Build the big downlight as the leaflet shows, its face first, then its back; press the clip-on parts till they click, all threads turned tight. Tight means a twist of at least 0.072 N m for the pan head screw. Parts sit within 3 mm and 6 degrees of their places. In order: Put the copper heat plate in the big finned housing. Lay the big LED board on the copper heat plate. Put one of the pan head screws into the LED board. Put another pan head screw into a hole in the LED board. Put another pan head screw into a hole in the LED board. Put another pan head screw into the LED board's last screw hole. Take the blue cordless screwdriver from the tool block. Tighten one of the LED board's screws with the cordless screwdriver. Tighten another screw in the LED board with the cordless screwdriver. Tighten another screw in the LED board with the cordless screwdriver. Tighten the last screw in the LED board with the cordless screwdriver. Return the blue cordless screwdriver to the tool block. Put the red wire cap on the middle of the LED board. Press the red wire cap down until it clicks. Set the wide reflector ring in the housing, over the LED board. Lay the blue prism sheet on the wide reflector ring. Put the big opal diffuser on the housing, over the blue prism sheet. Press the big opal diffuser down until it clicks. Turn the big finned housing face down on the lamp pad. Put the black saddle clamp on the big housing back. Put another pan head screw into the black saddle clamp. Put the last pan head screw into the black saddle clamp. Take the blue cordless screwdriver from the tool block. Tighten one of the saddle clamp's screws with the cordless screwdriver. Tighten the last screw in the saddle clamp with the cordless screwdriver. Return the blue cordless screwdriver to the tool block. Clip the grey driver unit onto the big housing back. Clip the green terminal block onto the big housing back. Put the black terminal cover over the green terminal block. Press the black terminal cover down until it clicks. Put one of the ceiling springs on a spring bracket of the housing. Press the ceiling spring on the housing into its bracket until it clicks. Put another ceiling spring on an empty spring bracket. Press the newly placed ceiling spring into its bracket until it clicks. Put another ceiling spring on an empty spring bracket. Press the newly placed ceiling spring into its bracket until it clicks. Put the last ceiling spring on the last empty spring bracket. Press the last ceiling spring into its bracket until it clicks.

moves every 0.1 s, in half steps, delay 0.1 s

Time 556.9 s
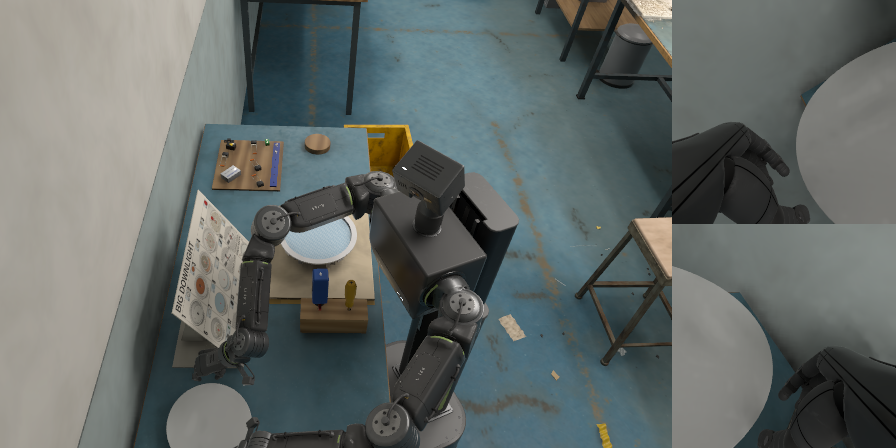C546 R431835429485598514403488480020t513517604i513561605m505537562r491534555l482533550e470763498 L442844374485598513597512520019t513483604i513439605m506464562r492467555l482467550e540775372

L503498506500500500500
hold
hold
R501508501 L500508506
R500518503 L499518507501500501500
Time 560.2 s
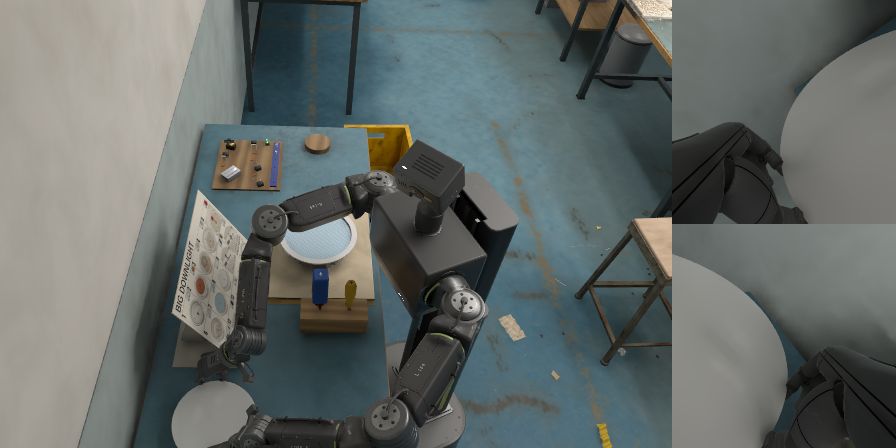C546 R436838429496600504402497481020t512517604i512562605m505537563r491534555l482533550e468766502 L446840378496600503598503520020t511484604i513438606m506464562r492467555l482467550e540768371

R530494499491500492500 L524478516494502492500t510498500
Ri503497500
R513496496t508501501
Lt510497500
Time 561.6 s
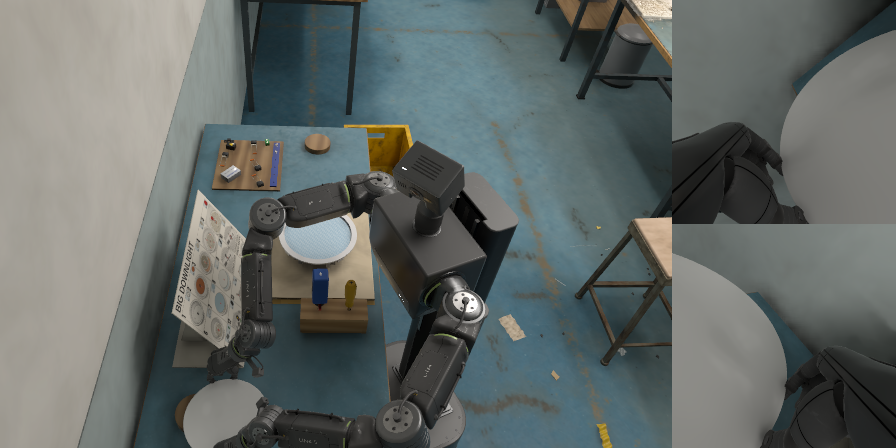C546 R443836429500600500402500480020t512517604i513562606m505537563r491534555l482533550e467763506 L454836378500600500598500521019t512483604i513438605m506464562r492467555l482467550e547764367

R557460508500492500500 L558460527500496500500
R559452514i501497499 L564452532500496500500
R559446520500494500500t508503500e499454516 L564446538500494500500e547472482
R557442525499492499500e501436516 L561442544501494499500
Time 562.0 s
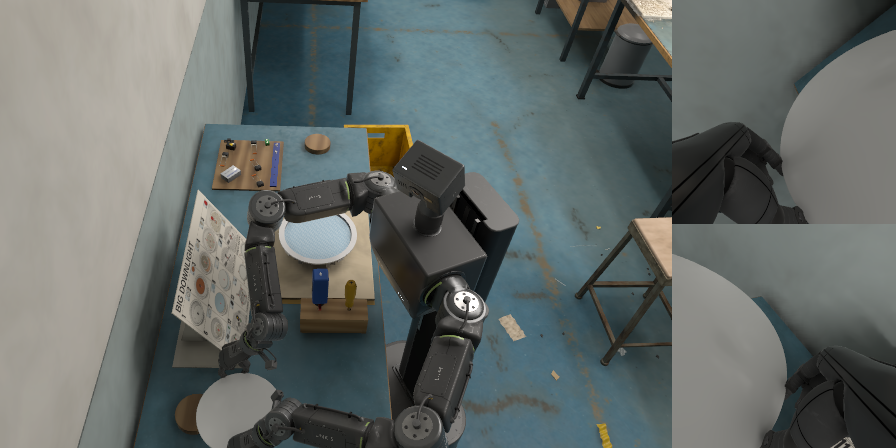C546 R451830432499600500403500477020t512517604i513561605m505537563r491534555l482533550e466758509 L464829381500600499597501523019t512483604i513438605m506464562r492467555l482467550e556761363

R551440531499492499500e506422517 L554440548501494499500i501502500
R544438535499492499500e511414517 L550438552501494499500
R538436538e517406520 L544436555t512497500
R534436542501494499500e518414527 L540434559501494499500
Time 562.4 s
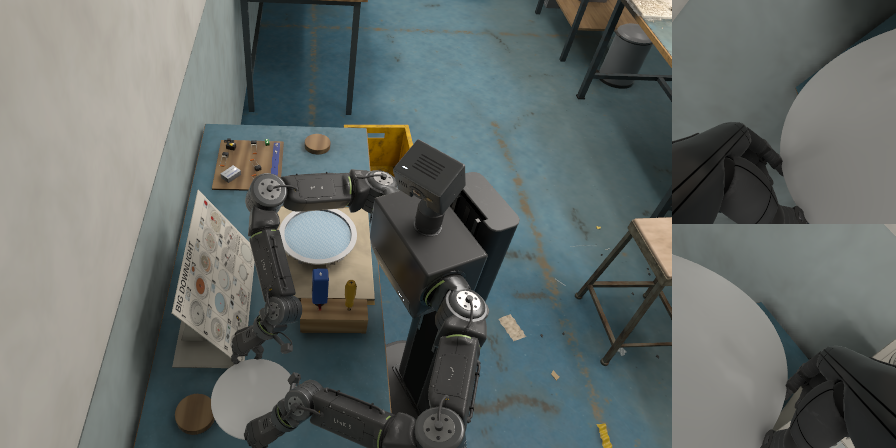C546 R459820437499600500404499473020t512517604i512562605m505537563r491534555l482533550e467743513 L473820387500600499596500527019t512483604i513438605m506464562r492467555l482467550e562756361

R528436545501494499500t509502500e514430540 L534434562500494500500
R523436548501494499500e510446549 L528434565500494500500
R517434551500494500500e509454559 L524436566500494500500
R513436552500494500500e509462562 L519436569501494499500
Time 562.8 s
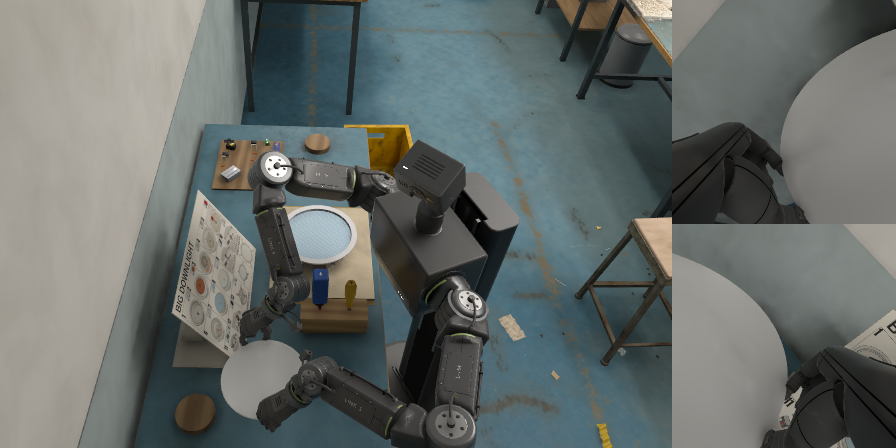C546 R463810445499600500404499471020t512517605i512562605m505537563r491534555l482533550e469733521 L479809396499600499595501530020t512483605i513438605m506464562r492467555l482467550e563752362

R509436554500492500500e510464569 L516436569501494499500t512497499
R506438554e511468571 L511436571501494499500
R502438555500494497500e514472576 L507438572e460446526
R497440557500494497500i502497500 L503440574500494500500t512497499e458428534
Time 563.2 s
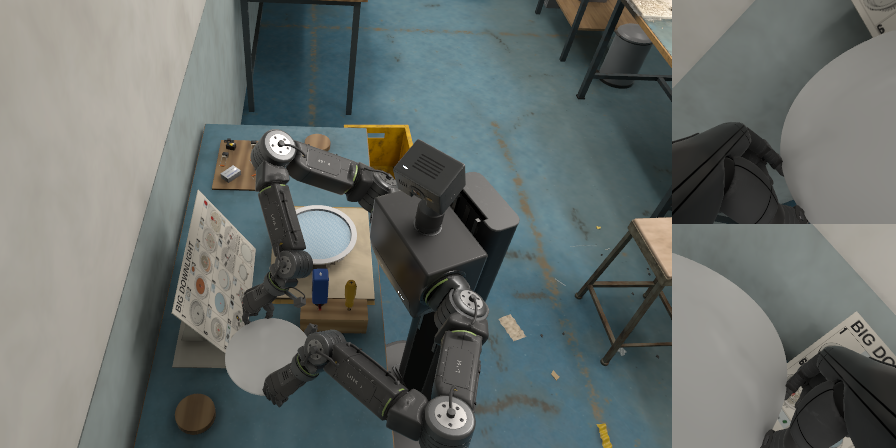C546 R463800455499600500406499467020t512517605i512562605m505537563r491534555l482533550e471727534 L481799406500600500594500533020t513483604i513438605m506464562r492467555l482467550e559746364

R493442558500492500500 L499442575500494500500e456412544
R489444559 L494442576500494500500e456404555
R485446561500494500500i502496500 L490444578500494500500e456402564
R483448559500494500500 L487448575500494500500e461404571
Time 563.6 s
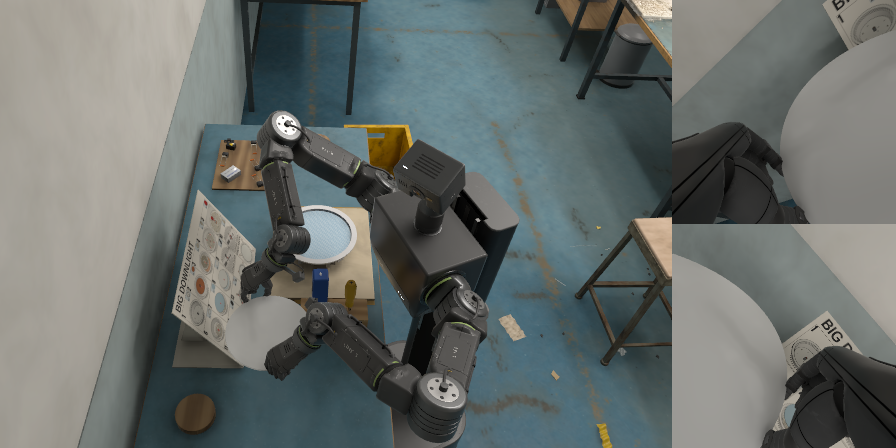C546 R461790465499600500407499464020t512517605i513562605m505537563r491534555l482533550e475725549 L481790417500600500593500536020t513483604i513438605m506464562r492467555l482467550e553731372

R482454555500494500500t510503499 L485454569500494500500e466414571
R483462548500494500500 L486462562e469436562
R486472534 L489470548501496501500
R492480523 L490480535t512496500
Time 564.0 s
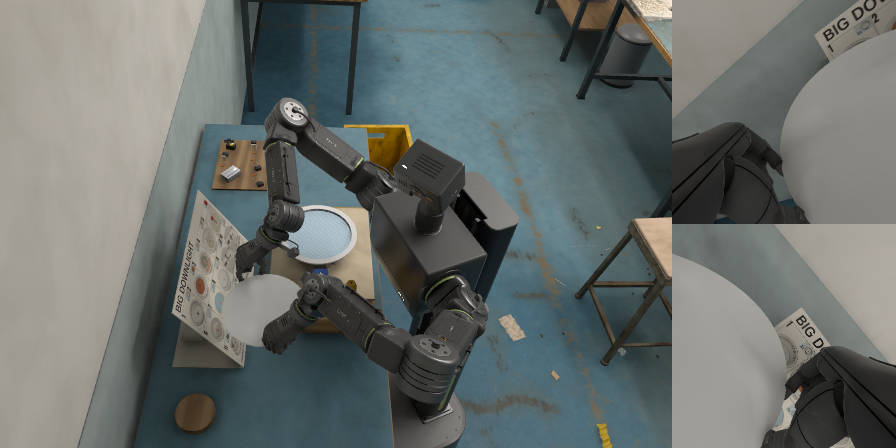C546 R457783475500600500408500461019t512517604i513562605m505537563r491534555l482533550e478726561 L479783427500600499592500539020t513483604i513439605m506464562r492467555l482467550e548720381

L494488523
R501492501
Rt510502500
hold
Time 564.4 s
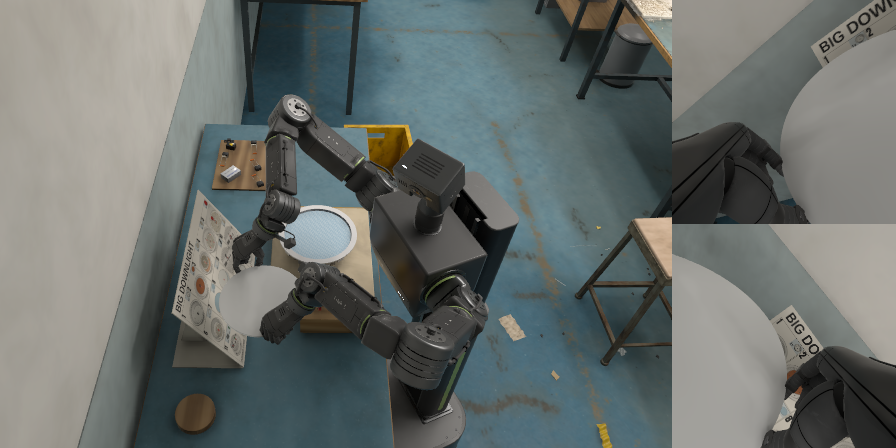C546 R456782478500600500408500461020t512517604i513562605m505537563r491534555l482533550e479727563 L478781430500600500592500540019t513483605i513438605m506464562r492467555l482467550e547718383

hold
Rt510503500 L500496506
Ri501497500
Lt511496499 B498499500
B497497501
B496496501
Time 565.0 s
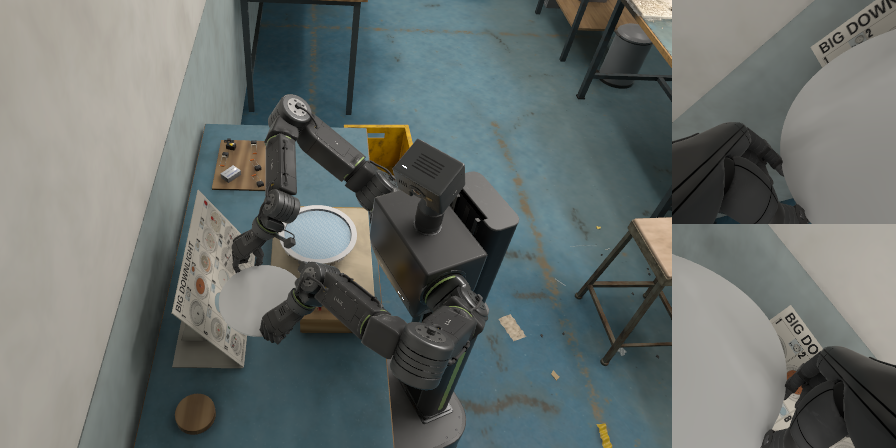C546 R456782478500600500408500461020t512517605i513562606m505537563r491534555l482533550e479727564 L478781431500600500592500540019t513483605i513438605m506464562r492467555l482467550e548718384

B495496501
Ri501496499 B493496501
Lt511497499 B493495502
B492494502
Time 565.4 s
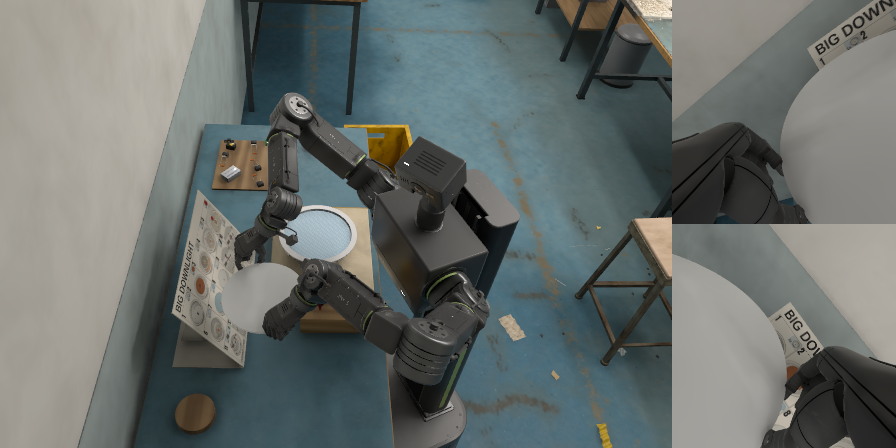C546 R458782480500600500408500460020t512517605i513561605m505537563r491534555l482533550e481727566 L480781433500600500592500540019t513483605i513438605m506464562r492467555l482467550e550718386

Ri501497499 B492494502
Rt511503499 B492494502
B492494502
Ri501498500 Lt510497499 B492494502
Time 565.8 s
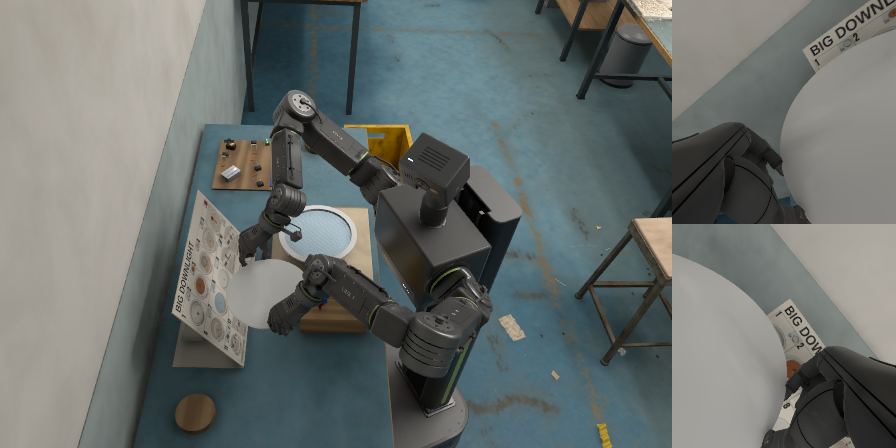C546 R460782484500600500409500460019t512517604i513561605m505537563r491534555l482533550e482727569 L482781436500600500591500541019t513483604i513438605m506464562r492467555l482467550e553718390

B492494501
B493494501
B494495502
Rt511503500 B494496502
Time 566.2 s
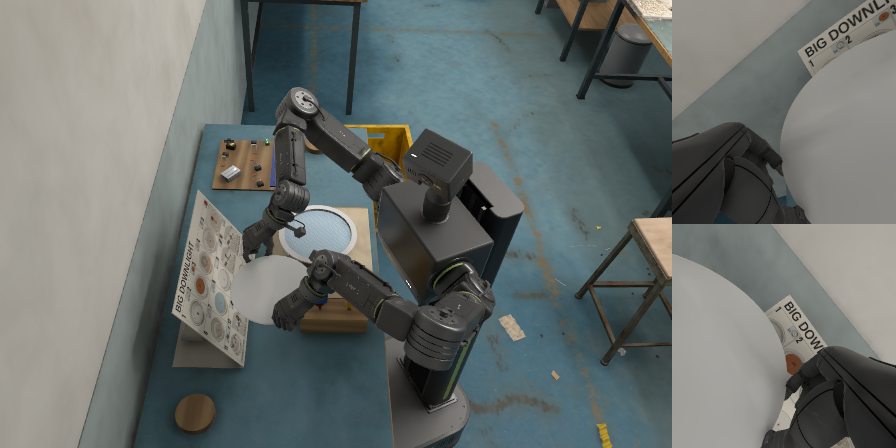C546 R462781487500600500409500459019t512517604i513562605m505537563r491534555l482533550e484727572 L484781440500600500591500541019t513483604i513438605m506464562r492467555l482467550e555718394

Ri501497500 B495497501
B497498500
Lt510497500 B498498500
Ri501497500
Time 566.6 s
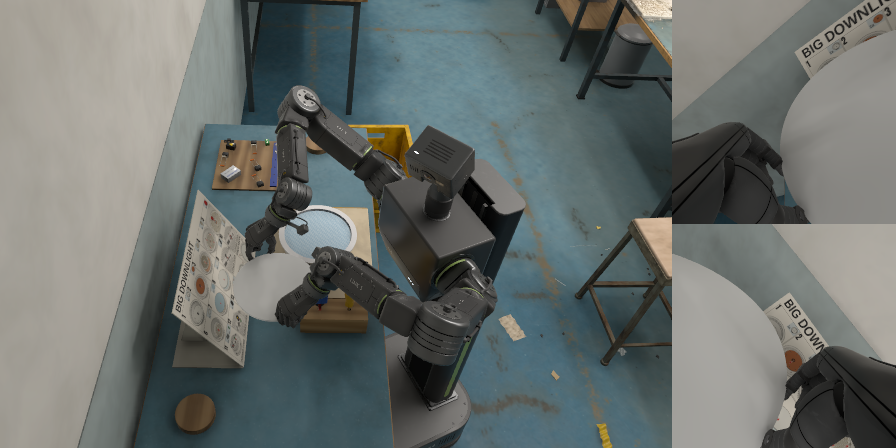C546 R463781488500600500409500459020t512517605i513562605m505537563r491534555l482533550e485727574 L486781441500600500591500541019t513483604i513438605m506464562r492467555l482467550e556718395

hold
Lt509497500 B499499501
Li501502501 B497498501
B495497501
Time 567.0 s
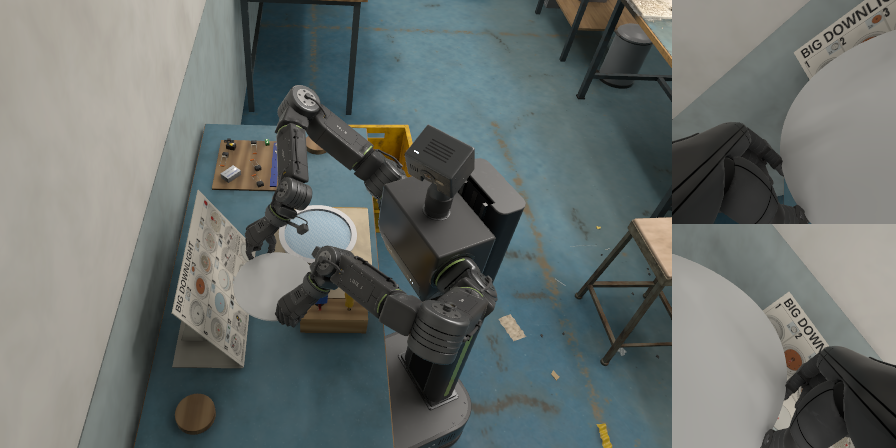C546 R463782488500600500409500459020t512517605i513562605m505537563r491534555l482533550e485727574 L486781441500600500591500542019t513483605i513438605m506464562r492467555l482467550e557718396

Rt511503499 B494496501
B494495501
Li502503499 B493495501
B492494502
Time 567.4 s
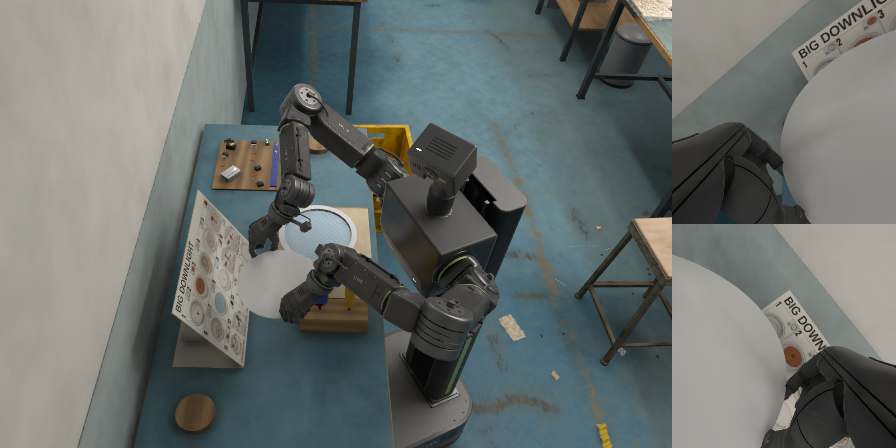C546 R465781491500600500409500458020t512517604i513562605m505537563r491534555l482533550e486727577 L488781444500600500591500542020t513483605i512438606m506464562r492467555l482467550e559718399

Lt509497499 B492494502
Lt508497499 B492494502
B492494502
B492494502
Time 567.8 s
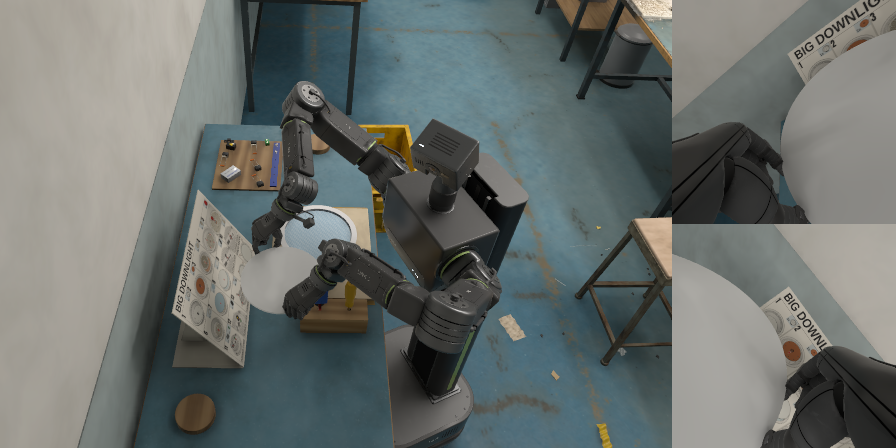C546 R467782494500600500409500458020t512517604i513562605m505537563r491534555l482533550e488727580 L490781447500600500591500542019t513483604i513438606m506464562r492467555l482467550e561718402

B493494502
Lt508497500 B493495501
Li501502499 B494495501
B495496501
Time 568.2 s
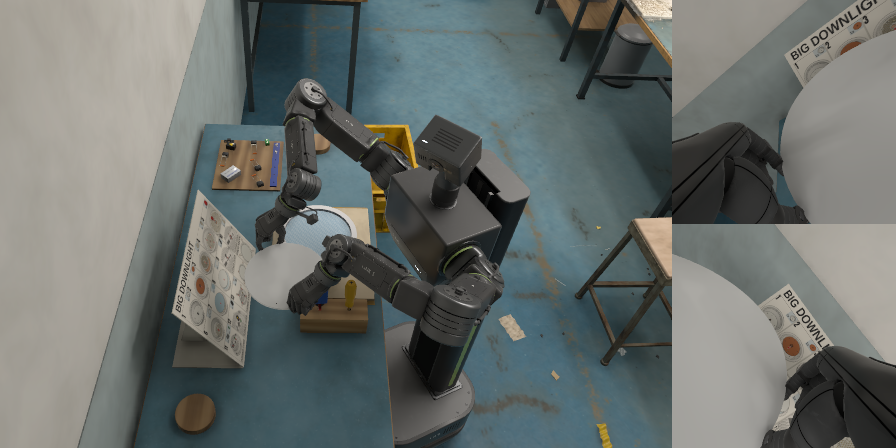C546 R469782497500600500410500457020t512517604i513562605m505537563r491534555l482533550e489727583 L492781450500600500590500543019t513483604i513438605m506464562r492467555l482467550e563718406

B496497501
B497498501
Rt511503500 Lt508497500i501502500
hold
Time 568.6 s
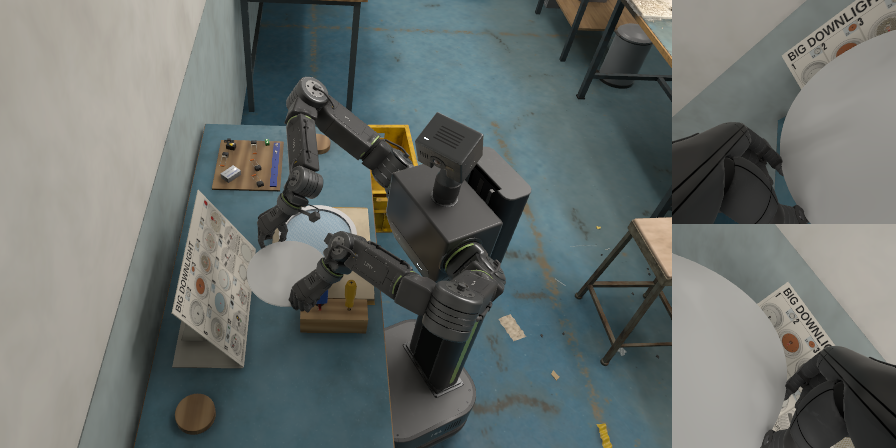C546 R470782498500600500410500457020t513517604i513562605m505537563r491534555l482533550e490727584 L493781452500600500590500543019t513483604i513438605m506464562r492467555l482467550e564718407

Ri501498500 B499499500
B497498500
L501496507500500500500 B496497501
Lt508498499i501503500 B495497501
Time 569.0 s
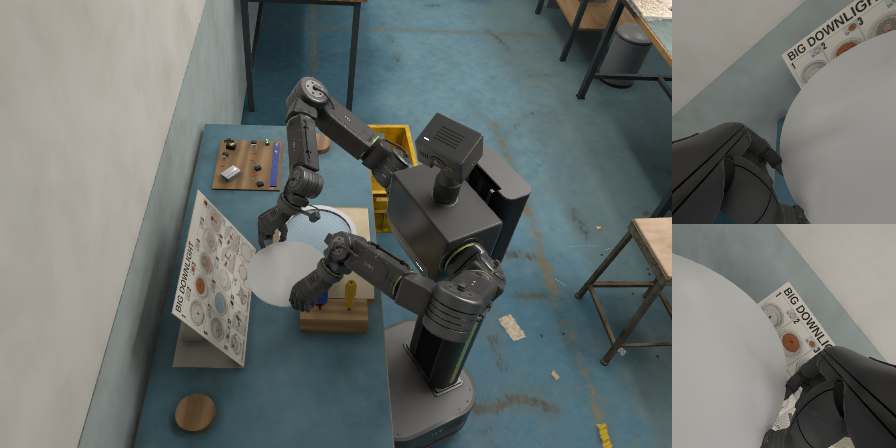C546 R470782499500600500410500457020t513517605i513562605m505537563r491534555l482533550e490727585 L493781452500600500590500543019t512482605i513438605m506464562r492467555l482467550e565718408

B494496501
L500498506t507498500 B494495501
Rt510503499 Lt507498500 B493494502
Ri501497500 Li501503501 B492494502
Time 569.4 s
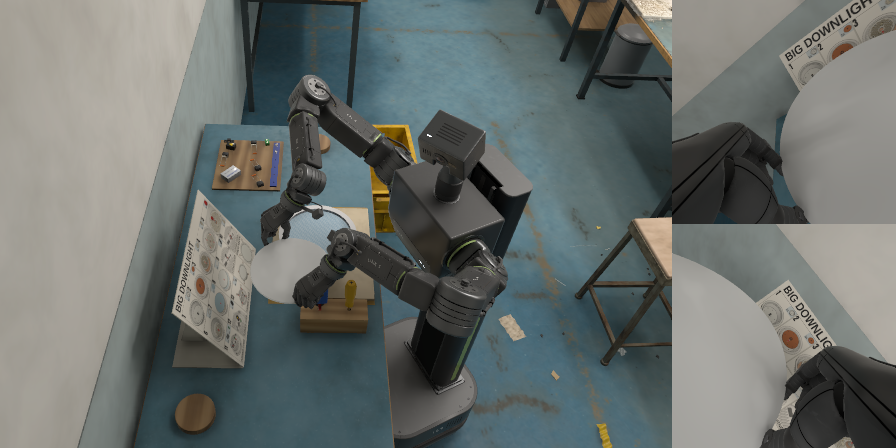C546 R472781501500600500410500457020t513517605i513562605m505537563r491534555l482533550e491727588 L495781455500600500590500544019t512483604i512438605m506464562r492467555l482467550e567718411

B492494502
B492494502
Li501502500 B492494502
Li501503499 B492494502
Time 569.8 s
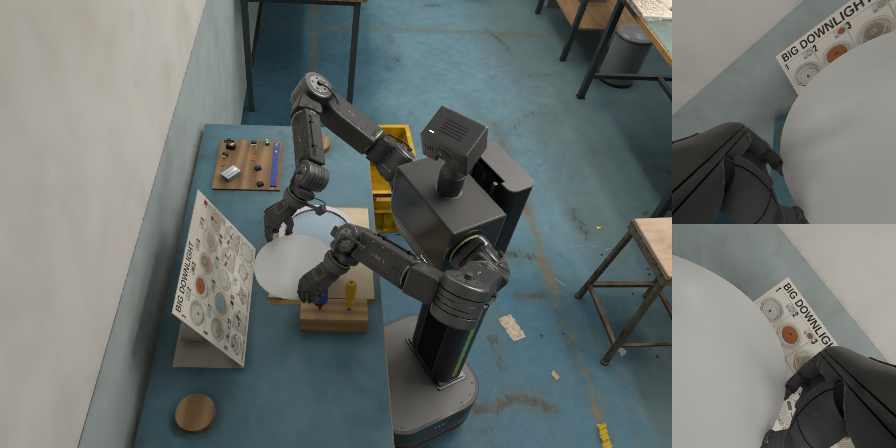C546 R474782505500600500410500456020t513517604i513562606m505537563r491534555l482533550e493727591 L498781458500600500590500544019t512483604i512438606m506464562r492467555l482467550e570718415

B492494501
B493495501
Ri501497499 B494496501
B495496501
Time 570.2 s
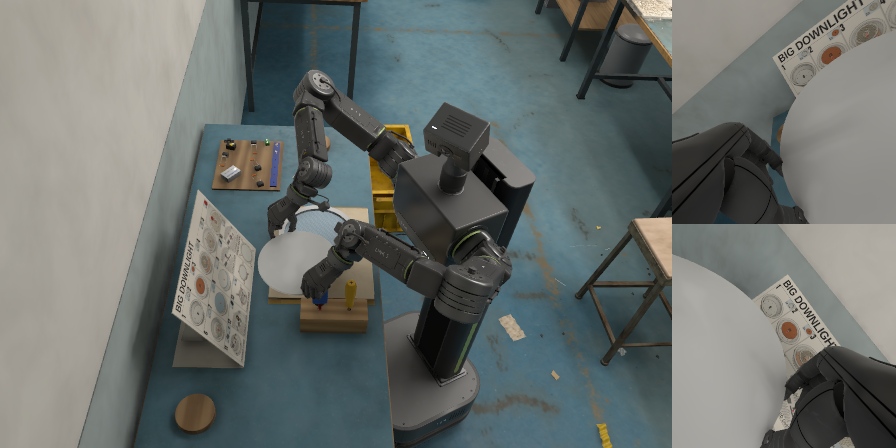C546 R476782508500600500410500456020t513517604i513562606m505537563r491534555l482533550e495727594 L500781462500600500589500545019t512483604i512439605m506464562r492467555l482467550e572718418

Rt509504500i501498499 Li502502500 B496497501
B498498501
Lt508497500
Ri501498500 Li502502499
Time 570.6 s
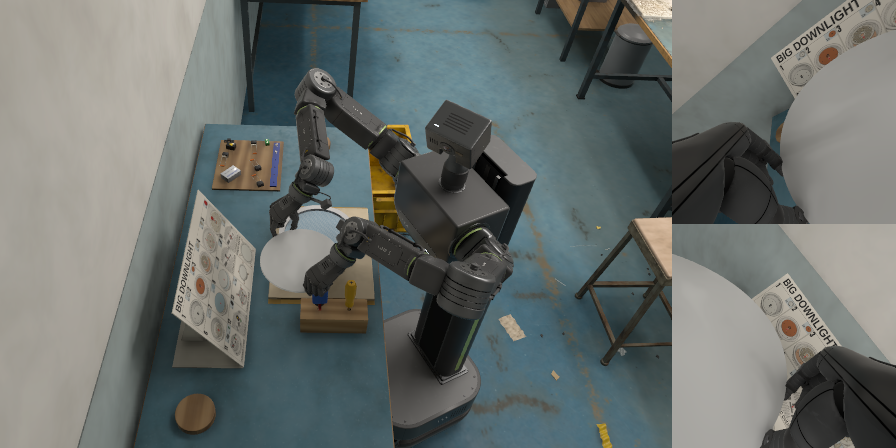C546 R477782509500600500410500456019t513517605i513561605m505537563r491534555l482533550e495727595 L501781463500600500589500545019t512483604i513438606m506464562r492467555l482467550e573718419

B498499500
R507498496 B497498501
B496497501
Rt509503499 B495496501
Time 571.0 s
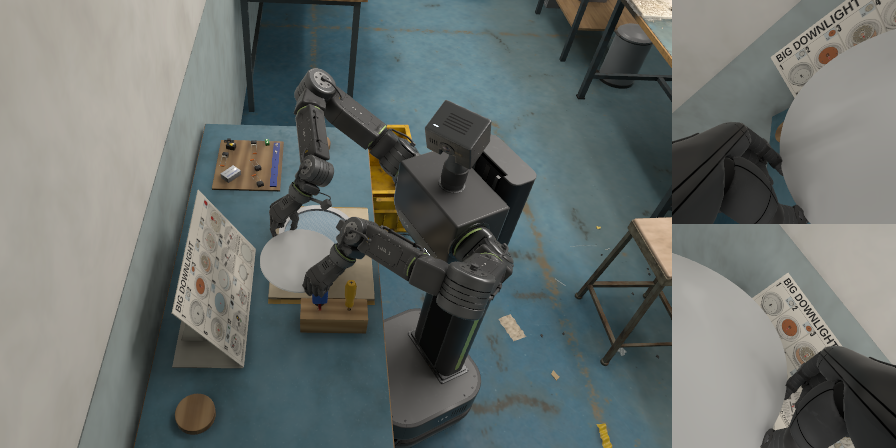C546 R477782510500600500410500455019t513517605i513562605m505537563r491534555l482533550e495727596 L501781463500600500589500545019t512482605i513438605m506464562r492467555l482467550e573718421

Li501503500 B494496501
Ri501497500 B494495502
Lt508498499 B493494502
Rt508502500 B492494502
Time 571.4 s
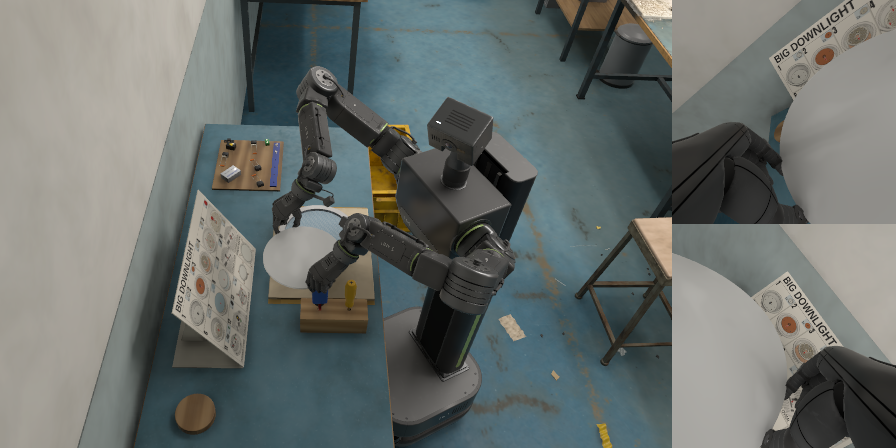C546 R479782512500600500411500455019t513517604i513562605m505537563r491534555l482533550e497727599 L503781466500600500589500546019t512482605i513438605m506464562r492467555l482467550e575718424

B492494501
Ri501497500 Lt508498500 B492494502
B492494502
Rt508503500 Lt508498500i502503500 B492494502
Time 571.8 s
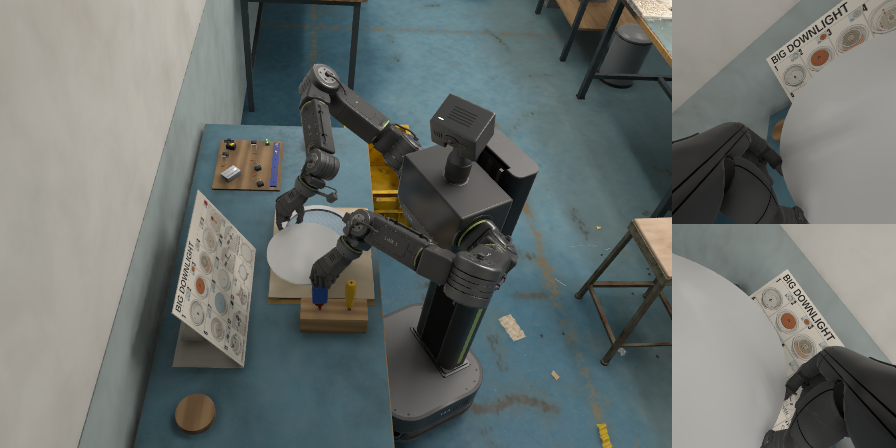C546 R481782515500600500411500455020t512517604i513561605m505537563r491534555l482533550e498727602 L505781470500600500589500546019t512483604i513438605m506464562r492467555l482467550e578718427

Lt508498500 B492495501
Ri501498500 Li501503501 B493495501
B495496501
B496497501
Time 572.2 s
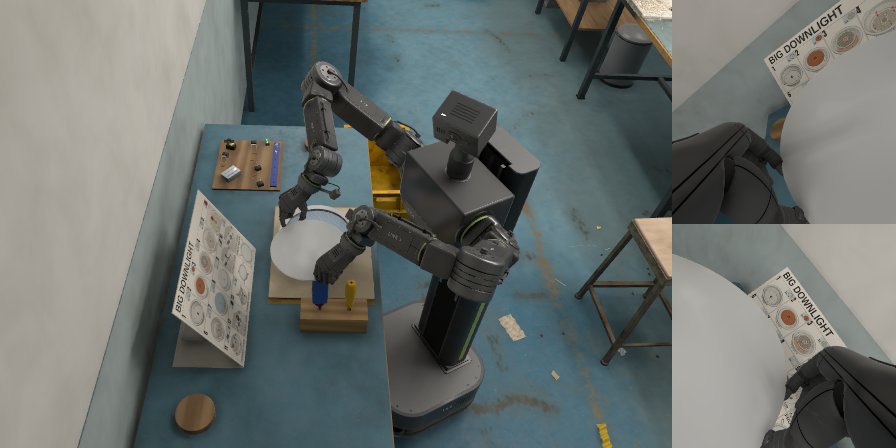C546 R483782519500600500411500454020t512517605i513562605m505537563r491534555l482533550e500727605 L507781473500600500589500546020t512483604i513438606m506464562r492467555l482467550e580718431

Li501502500 B497497501
B498498501
hold
Rt508503499 Li502502499 B499500500
